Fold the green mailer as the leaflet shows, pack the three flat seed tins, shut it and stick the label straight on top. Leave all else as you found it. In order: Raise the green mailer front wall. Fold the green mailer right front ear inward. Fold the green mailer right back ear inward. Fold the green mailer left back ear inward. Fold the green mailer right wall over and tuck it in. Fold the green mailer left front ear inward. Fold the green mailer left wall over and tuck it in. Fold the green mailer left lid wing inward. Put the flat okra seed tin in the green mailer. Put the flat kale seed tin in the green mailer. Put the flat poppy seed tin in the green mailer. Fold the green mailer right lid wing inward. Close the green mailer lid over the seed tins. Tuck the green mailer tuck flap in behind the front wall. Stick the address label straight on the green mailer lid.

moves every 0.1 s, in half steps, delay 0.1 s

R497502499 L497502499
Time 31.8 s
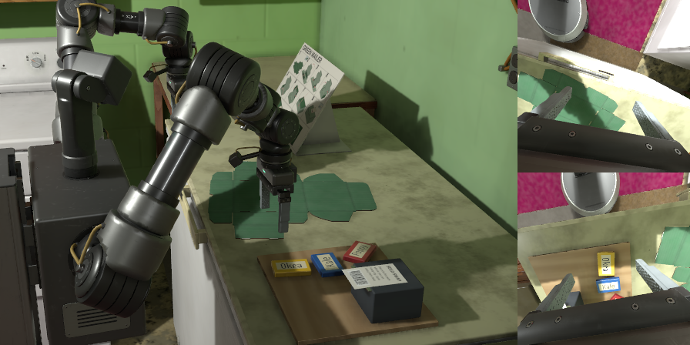C524 R513682602500600500468500595110e487587542 L449669717500600500468500595110e390592690

R497498499 L497498499
R499490498e504490502 L496490498e512484498
R499476498e504478502 L498476497e512472500
R498464497e504466502 L498464497e512460500
R496456498e501460502 L496456498e512454498
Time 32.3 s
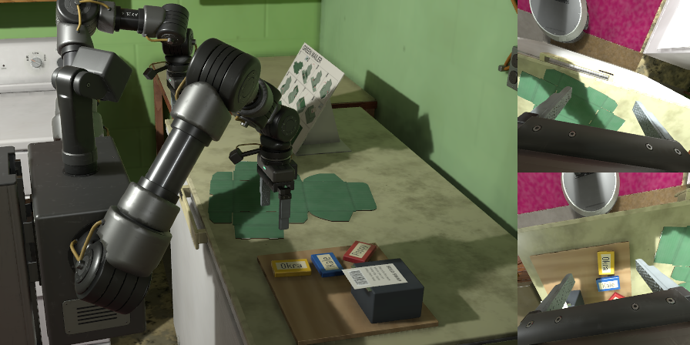C524 R513680602500600500468500595110e487584542 L449666717500600500468500595110e390590690

R497446499e498456501 L497446499e514448492
R497450499e501458502 L497450499e515450494
R497456499e502460503 L497456499e512452498
R498460497e504460502 L497460499e512454500
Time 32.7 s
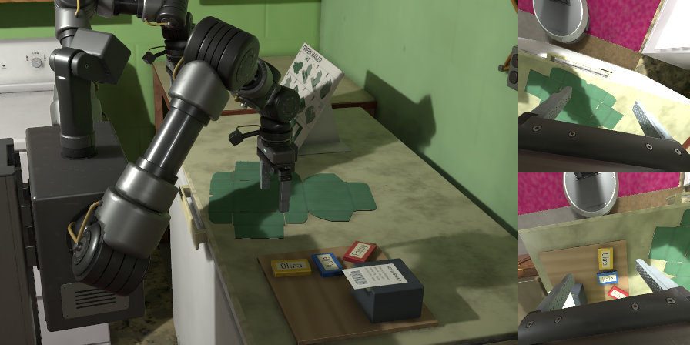C524 R513669602500600500468500595110e486575541 L449655717500600500468500595110e390580689

R499460498e504460502 L499460498e513454499
R497458499e502460503 L499458498e513454499
R497458499e502460503 L497458499e513454499
R497460499e505462504 L496460498e512456500
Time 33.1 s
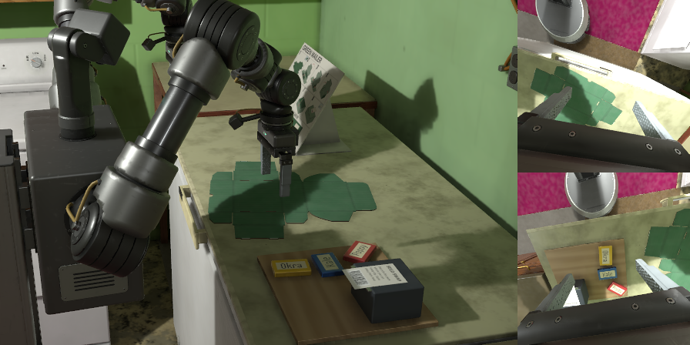C524 R513660602500600500468500595110e486566541 L449646717500600500468500595110e390571689

R497460499e505462504 L496462498e512456500
R496462498e504462502 L497462499e513456499
R498458497e502460503 L497458499e515454498
R499458498e504460502 L499458498e513454499
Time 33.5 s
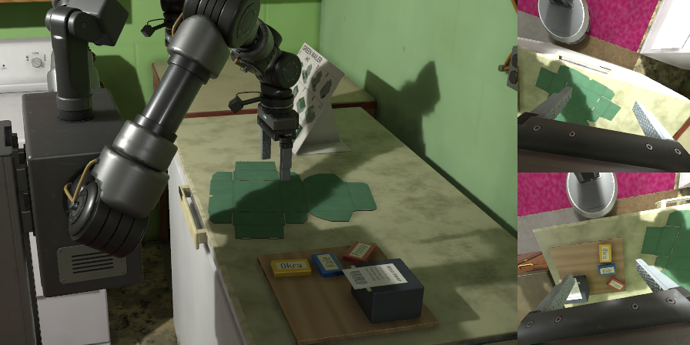C524 R513651602500600500468500595110e486557541 L449638717500600500468500595110e390562689

R499460498e505460504 L498458497e513454499
R497460499e505460504 L496458498e513452499
R496464498e505462504 L497462499e513456502
R497470499e508466507 L497472499e512462505
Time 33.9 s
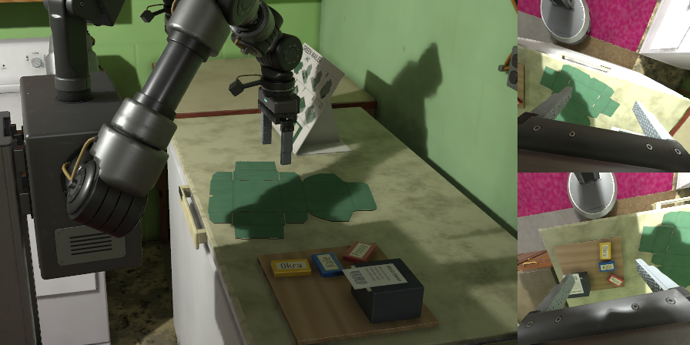C524 R513642602500600500468500595110e487548541 L449628717500600500468500595110e390553689

R497484499e506480506 L496486498e512476505
R497496499
hold
hold
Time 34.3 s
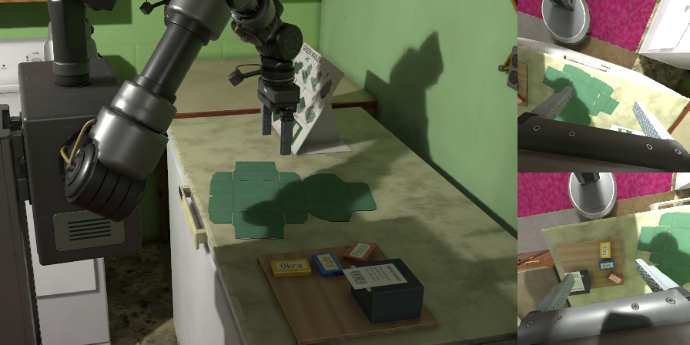C524 R513638602500600500468500595110e487543542 L449625717500600500468500595110e389548690

hold
hold
B500500497
B500500491
B500500484
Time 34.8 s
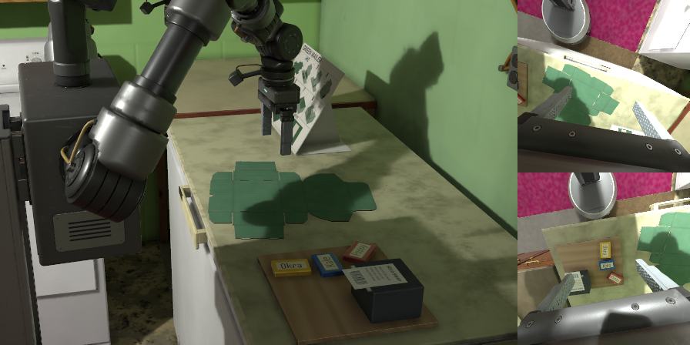C524 R513638602500600500468500595110e487543541 L449624717500600500468500595110e390548690

B500500477
R500502496 L501500497 B500500471
L501500497 B500500464
B500500458
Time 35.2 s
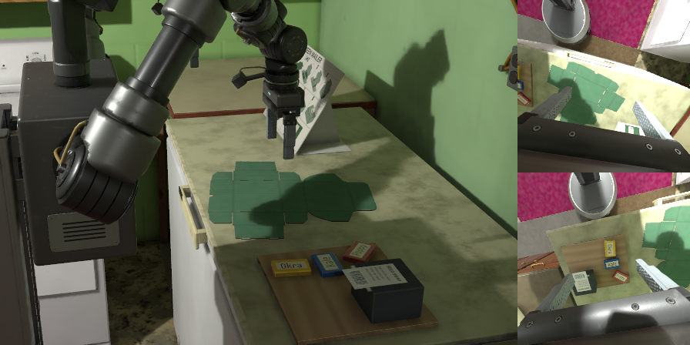C524 R515638595500600500474500597110e486543536 L459624714500600500474500597110e398548691

R498500497 L498500497 B500500452
L498500497 B500500446
B500500441
B500500437
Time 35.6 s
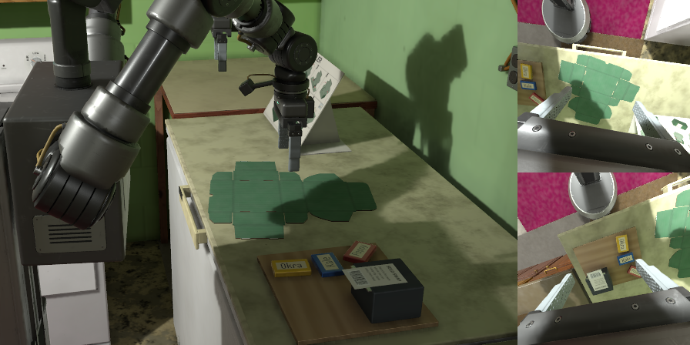C524 R519638579500600500488500599110e482543525 L481624705500600500488500599110e417548691

L498502497 B500500432
R496502498 B500500428
B500500425
B500500422
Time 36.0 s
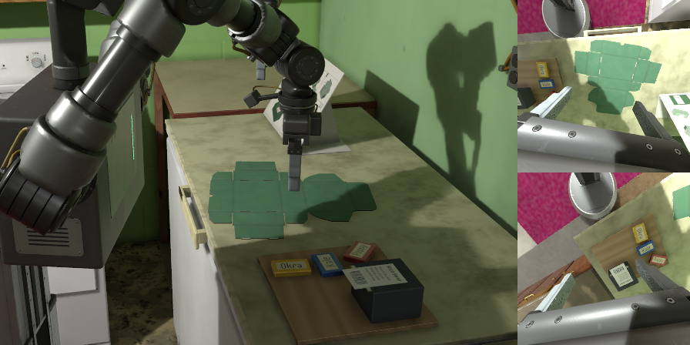C524 R521638556500600500508500600110e473543511 L509625687500600500508500600110e443548686

B500500420
B499500417
L496500500 B500500414
R495500499 B500500415
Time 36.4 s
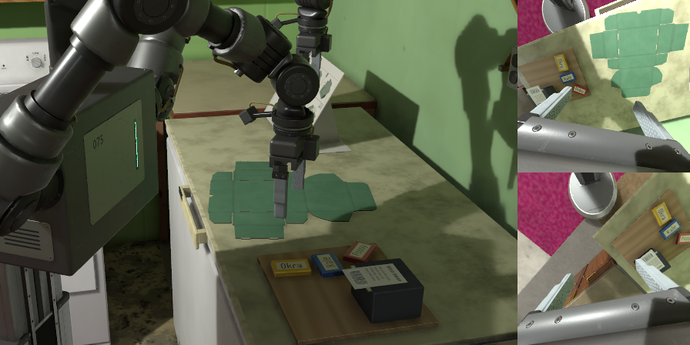C524 R517638529500600500531500595110e460543496 L536625659499600500532500595110e472548673

B500500414
B500500413
B500500415
L488494486 B500500415
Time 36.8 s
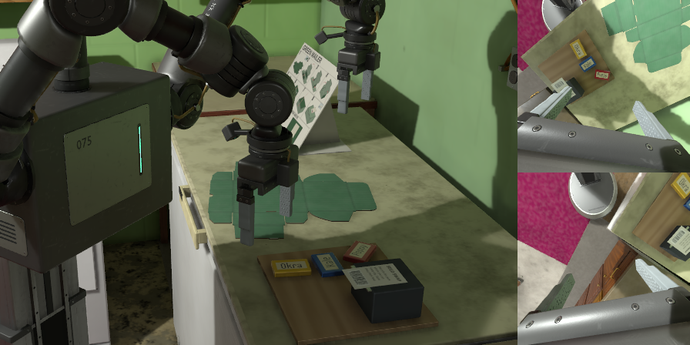C524 R506638504499600500554501584110e441542483 L558625624499600500554501584110e498548653

B500500417
B500500421
B500500423
B500500426
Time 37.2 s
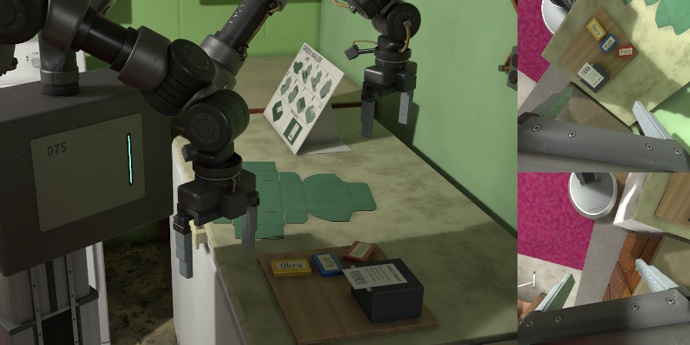C524 R488638480500600500573500568110e421542477 L568624584500600500573500568110e518548627

L494500497 B500500430
B501500435
B501500439
B500500444
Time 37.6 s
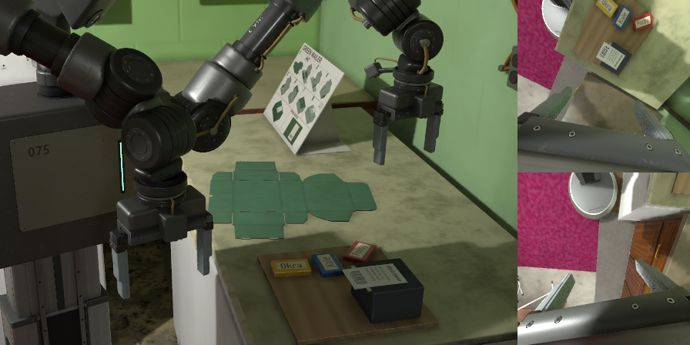C524 R470638464500600500586500551110e403542475 L570624549500600501586500551110e530548602

R501500506 B499500451
L499502505 B500500457
B500500463
B500500470
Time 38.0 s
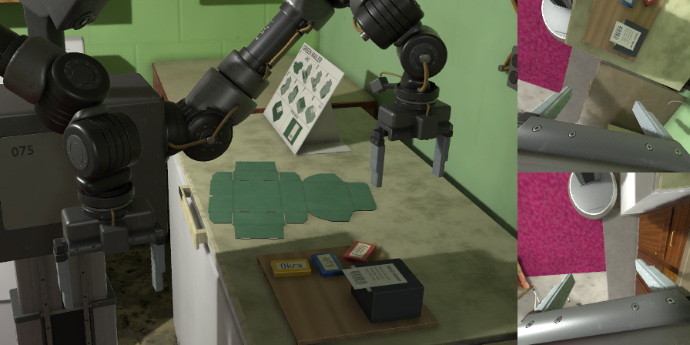C524 R455638456500600500593500537110e391542477 L566625525500600500593500537110e535548582

L497502495 B500500475
B500500481
B500500489
R500502504 L499500505 B500500495
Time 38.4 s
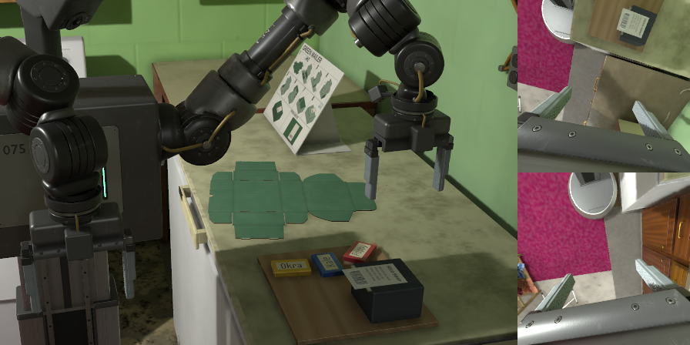C524 R446638452500600500595500530110e385543478 L563624513500600500595500530110e536547571

B495500499
L496500505 B487500501
R495500503 B478500501
B469500500
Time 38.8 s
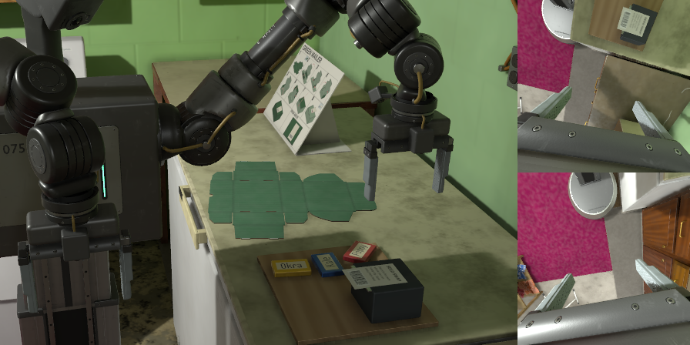C524 R446638454500600500596500529110e384543480 L562625514500600501596500529110e536547573

B461500500
B453500501
B446499501
B441500500
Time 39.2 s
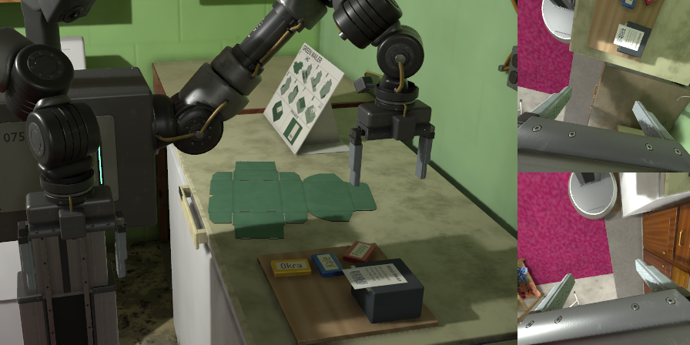C524 R441638469500600500596500530110e379543496 L558624529500600501596500529110e531547588

B435500499
B433500499
B430500501
B430500501
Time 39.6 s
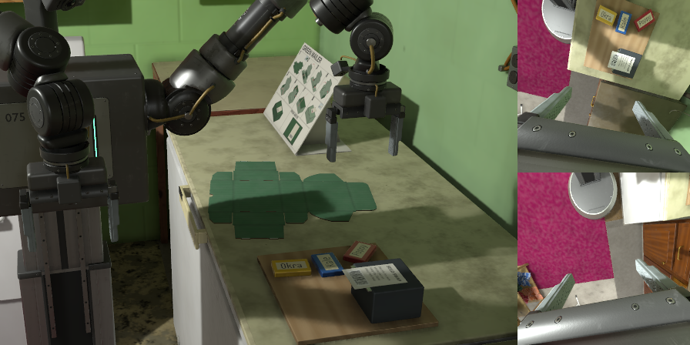C524 R433638496500600500595500530110e371543521 L550624556500600500596500530110e523547614

B430499501
B431499501
B433500499
B439500499
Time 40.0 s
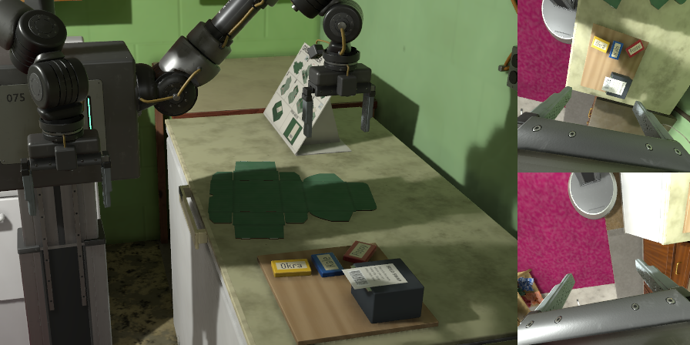C524 R424638525500600500595500530110e363543550 L541624586500600500595500530110e514547644

B444500501
B450499502
B457500501
B465500499
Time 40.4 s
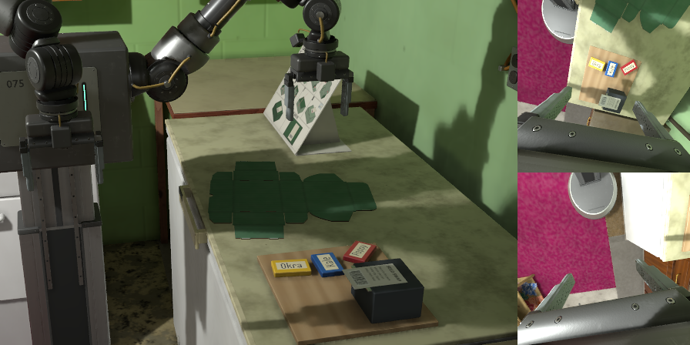C524 R417638548500600500595500530110e355543574 L533624609500600500595500530110e507548668

B472500499
B481500501
B491500500
B499500502
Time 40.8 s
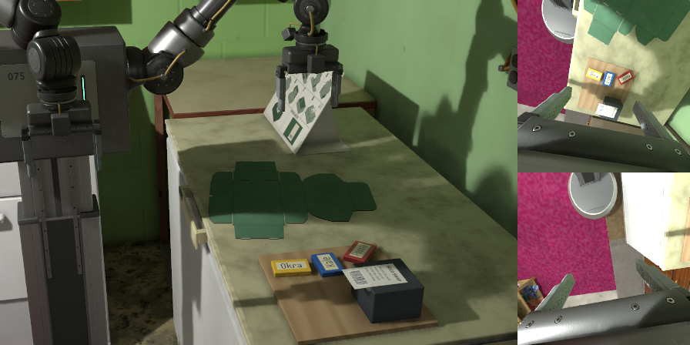C524 R413638561500600500595500530110e351542586 L530624621500600500595500530110e503548681

B501500508
B500500516
B500500524
B500500530
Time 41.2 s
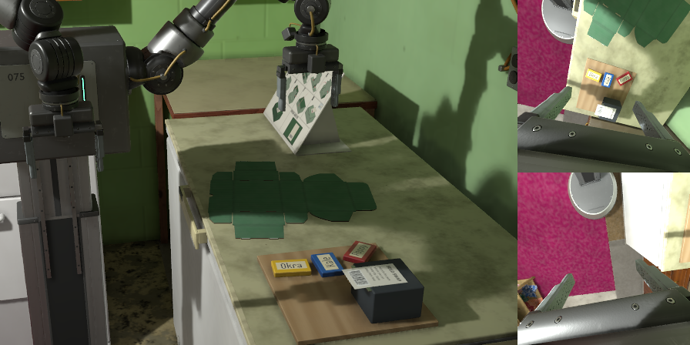C524 R415638560500600501595500532110e353542586 L531625623500600501595500532110e503548684

L494498510 B500500536
L496500505 B500500542
L496502500 B500500548
R499504498 B500500554
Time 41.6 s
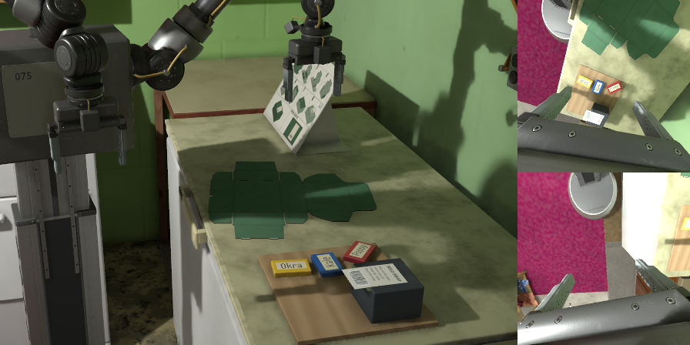C524 R426638567500600500591500542110e361542585 L534624641500600500591500541110e500548697

R499502503 B500500558
B500500564
L494500506 B500500569
B500500572
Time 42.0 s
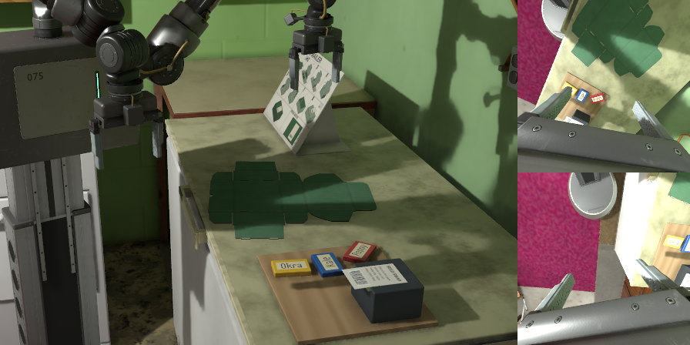C524 R443638577500600500582500557110e376542584 L536625669500600500582500557110e493548719

B500500576
R496502500 B500500578
B500500581
B500500584
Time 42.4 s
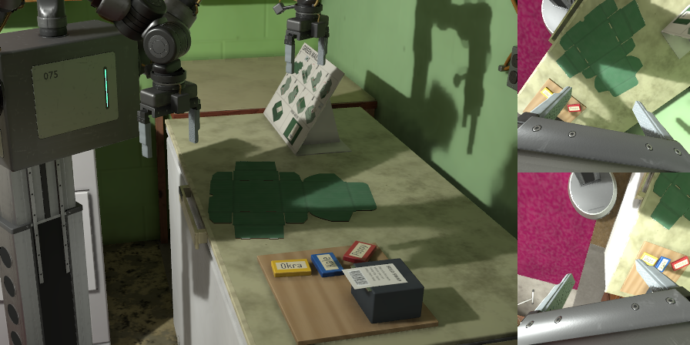C524 R461638595500600500568500574110e394542587 L532624706500600500568500574110e478548745

L494500501 B500500585
B500500586
B500500586
B500500585
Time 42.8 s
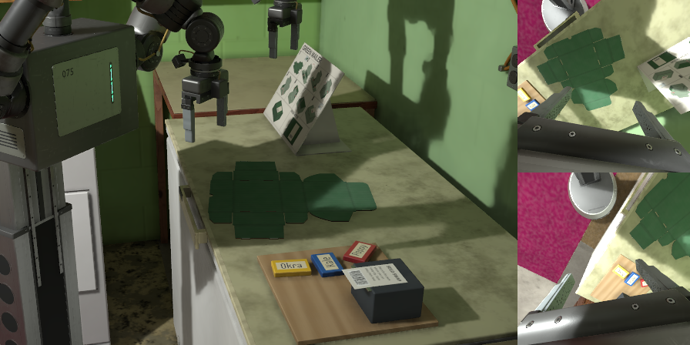C524 R477638620500600500547500588110e414542595 L517624745500600500547500588110e455548769

B500500584
B500500583
B500500581
B500500580
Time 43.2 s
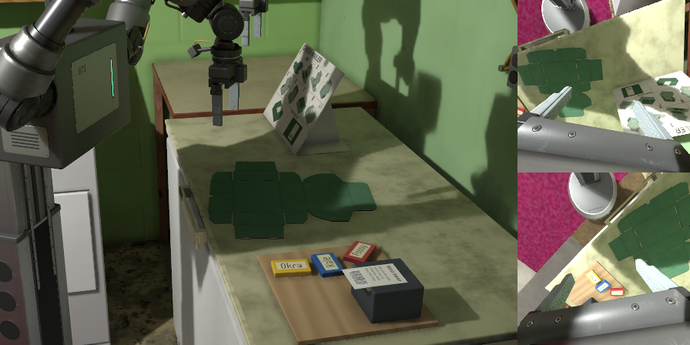C524 R485638647500600500524500597110e431542607 L494624778500600500524500597110e428548786

B500499575
B500500571
B500500567
L499506505 B501500562
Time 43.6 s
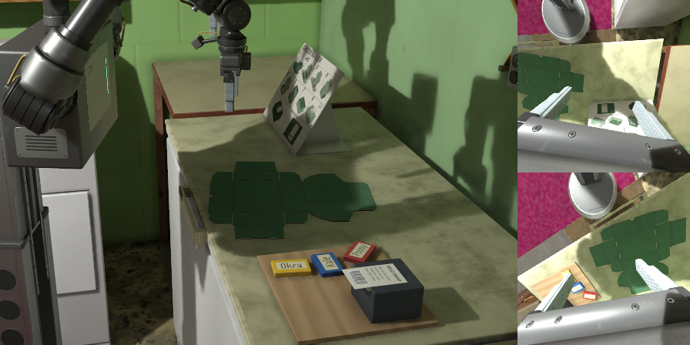C524 R487638672500600500501500600110e443543624 L465624801500600500501500600110e400548796

B500500556
B500500551
R498500488 B500500545
L498500497 B500500538
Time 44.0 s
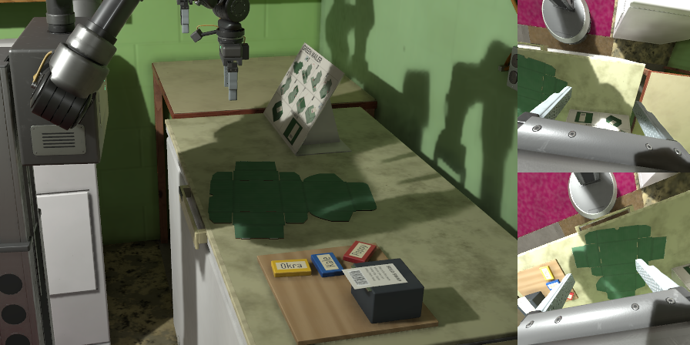C524 R484638693500600500484500599110e449543637 L441625816500600500484500599110e377549799

B500500532
B500500526
L499502498 B500500519
B500500512
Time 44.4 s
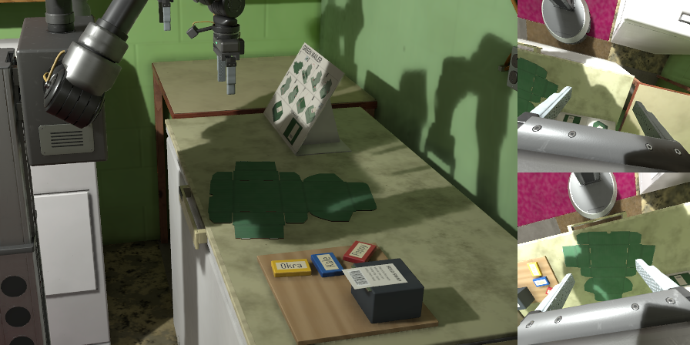C524 R481638704500600500474500597110e452543645 L426625823500600500474500597110e364549799

R498500492 L499498491
hold
hold
hold
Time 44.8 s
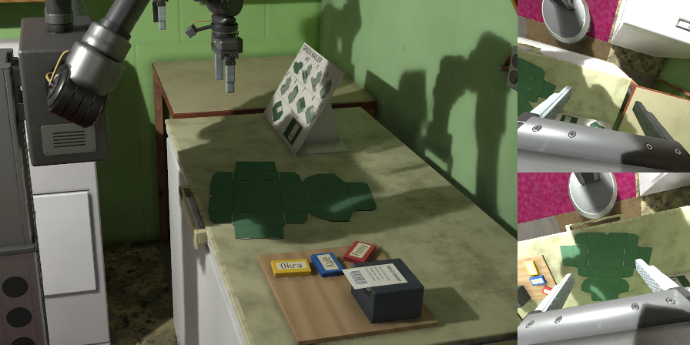C524 R481638705500600500472500596110e452543646 L423624823500600500472500596110e362548799

hold
hold
hold
hold
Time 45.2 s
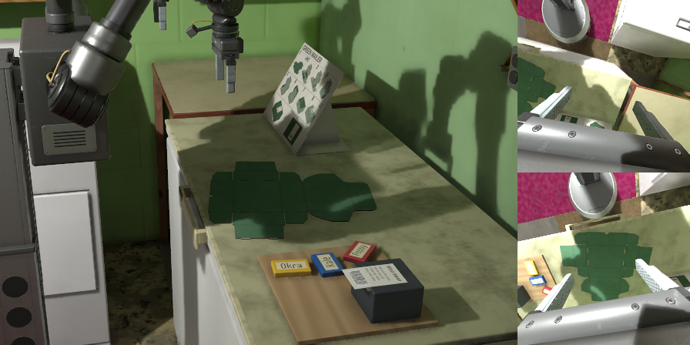C524 R481638705500600500472500596110e452543646 L423624823500600500472500596110e362548799

hold
hold
hold
R495518496500540500460 L515534470489514476468
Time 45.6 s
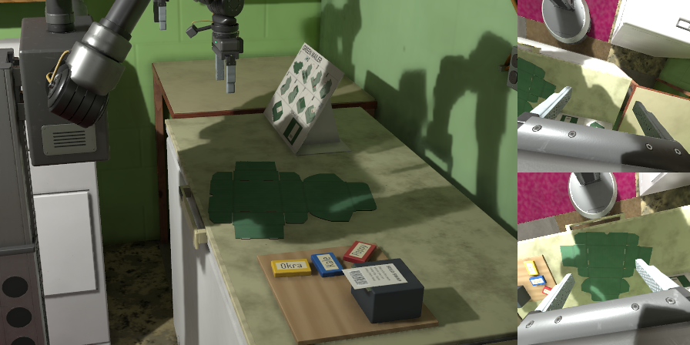C524 R481638705500600500472500596110e452543646 L423624823500600500472500596110e362548799

R494534494500578500460e549530497 L534564439479530452500
R490540494497596499460e556538498 L542578428475536440500
R489538497497596499460e547536501 L541576430480534440500
R491538496498592501472e539532503 L544572431483532443500e444656562
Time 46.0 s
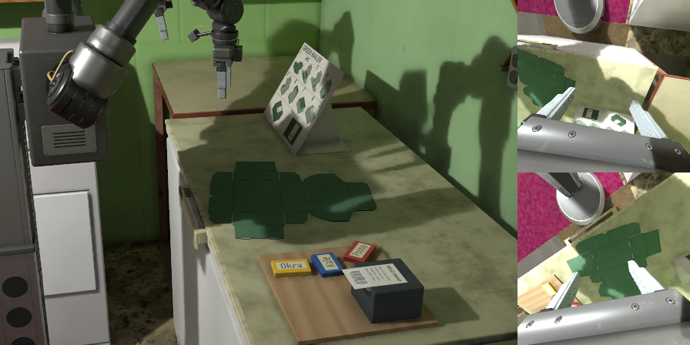C524 R480643704500600500516500599078e460547645 L429635813525596487491516598091e347567811

R494538494498588501500 L544564431488530447500e459618533
R497538490500590500500 L541564426492530449500e468584516
R495540487500594500500 L539568423493530448500e480560509
R492540491500596500500 L536570426498528448500e497548511
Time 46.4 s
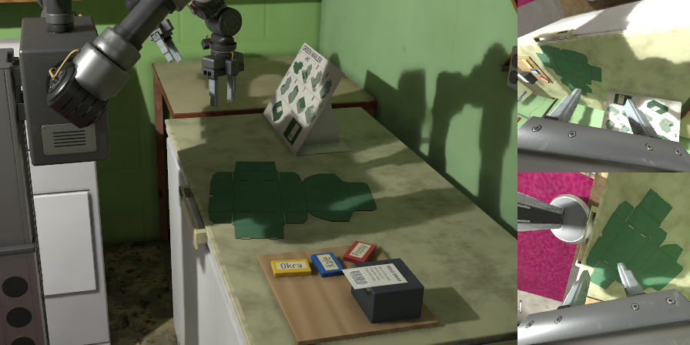C524 R479651704499600499573502568050e467553645 L438649799554578469521523595078e335593819

R491542496498598501500 L535572432501526453500
R492540498499596503500 L536570433506524458500
R494542497501596502500 L540570429510524462500
R494542494501598502500 L545566426514524469500
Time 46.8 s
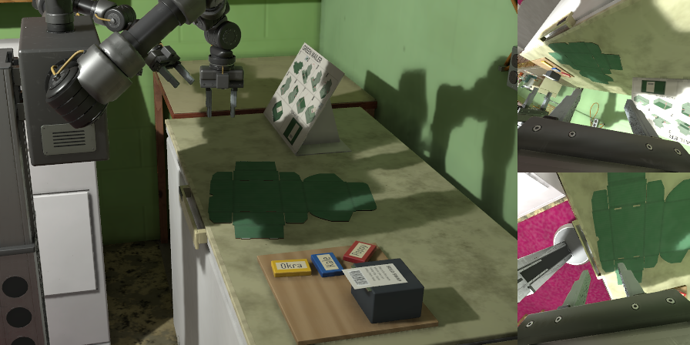C524 R478659703497600500600503505050e476561644 L447663784570557456546512588078e337604822

R493540492501598502500 L549560421517526474500
R493540492501598502500e528538496 L552552422520526479500
R494540494500598500500 L556546422524526486500
R493540495500598500500 L559540422528526493500
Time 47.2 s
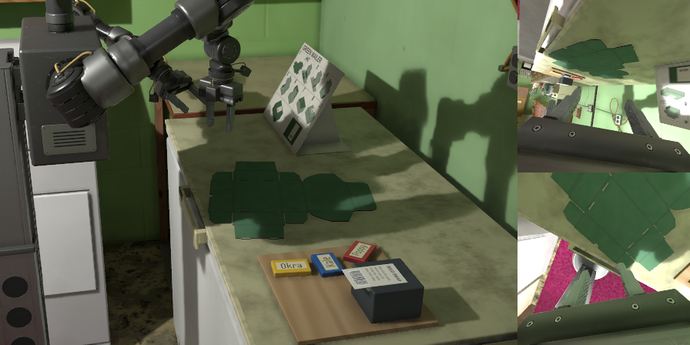C524 R477667702497600503579504439050e483570643 L458675768571548449562491578078e352622828

R493540495501596502500 L561534421530528499500
R494542494503598501500 L563532420531530505500
R496540493502598499500e517538502 L564532422534530511500e673546472
R496540493502598499500e512534505 L563532420535532517500
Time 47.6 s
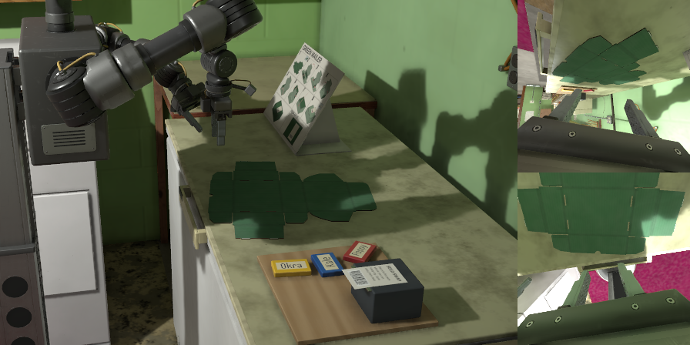C524 R476676701499600505520505402050e488580642 L471683752561558446576476560078e378641827

R494540494502596499500e508528509 L559532422535534524500
R493540492502598499500e507528512 L556532422533538529500
R495540491502596499500e507532512 L556532424533538534500e689454396
R493540492502598499500e508538514 L555532423534538538500e683426377
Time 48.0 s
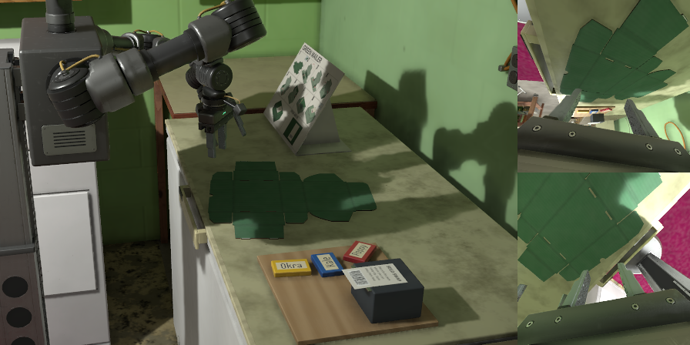C524 R476684700503600505452506413050e490586644 L484689736538578450592477533078e416642815

R493540492502598499500e506540515 L553530424531538542500e668404355
R495540491502598499500e506540515 L536520447521526532500e612424385
R493540492500598500500e504540516 L517506477510512513500
R492528498499570498500
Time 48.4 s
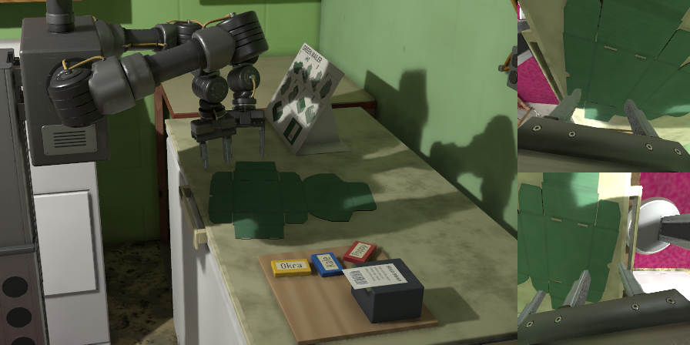C524 R475692698507600503407507465050e491594648 L495695721503592462600500506078e448627790

R492512502499530498500
R495502503
L498502497
hold
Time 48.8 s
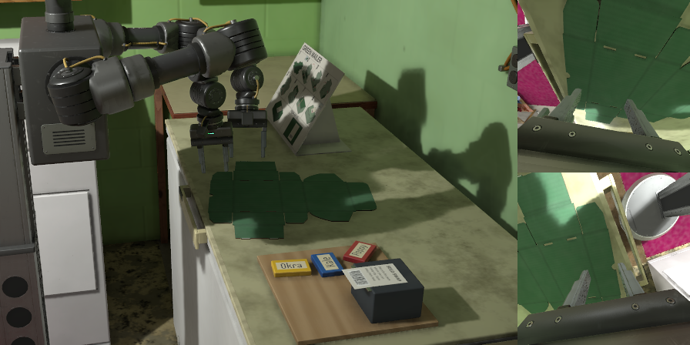C524 R474696699508600500400508495050e492598650 L495695722502593462600500505078e449626788

hold
hold
hold
hold
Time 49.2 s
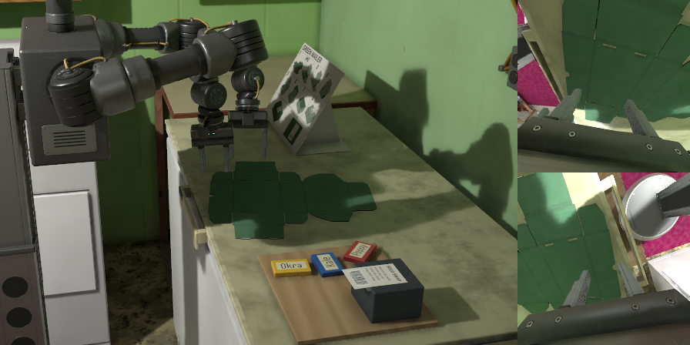C524 R475696698507600501400507495050e492598650 L496695721502593462600500505078e449626788

hold
R498502497 L496502498
L495502496
R496502498
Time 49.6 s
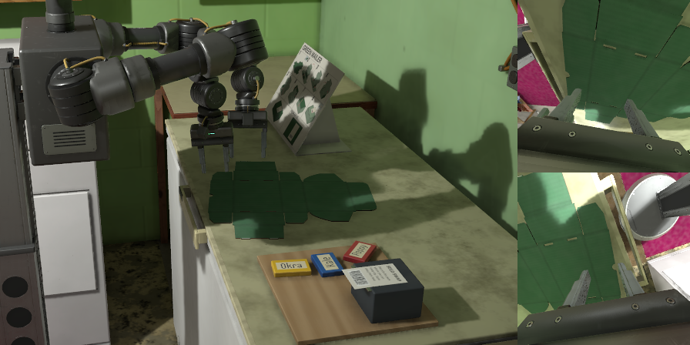C524 R475696698508600501400508495050e492598650 L495695721502593462600500505078e449626789

hold
hold
R496526505 L529524497498500501500e518496476
R494552510500502500500 L560548496496502500500
